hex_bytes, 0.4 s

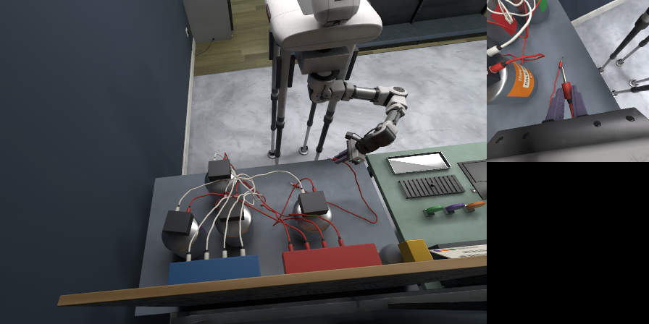R 358 926 580, -56 83 8, 15 0 99, 15. Base. Camera 1910, -8 84 54, 100 9 0

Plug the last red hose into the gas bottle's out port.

6B753B624ACE74F393FFF800800800
